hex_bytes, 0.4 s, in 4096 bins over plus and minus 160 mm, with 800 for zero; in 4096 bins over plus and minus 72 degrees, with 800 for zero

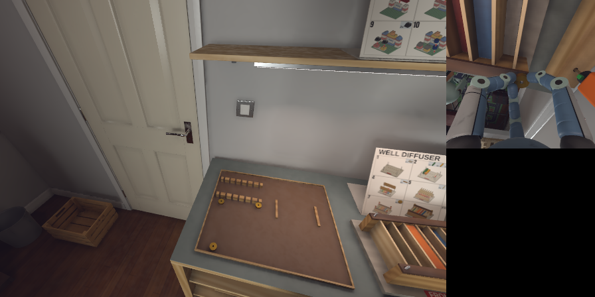R 805 584 171, -1 100 -2, 89 0 -45, 20, tips 0 -17 144, 16 12 146, -14 -8 139. Base. Camera 1573, 0 60 80, 100 0 0

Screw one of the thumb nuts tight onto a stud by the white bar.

7FE7FB7E28007FE7E2E177F375784D8FB87F88377880783A800800800
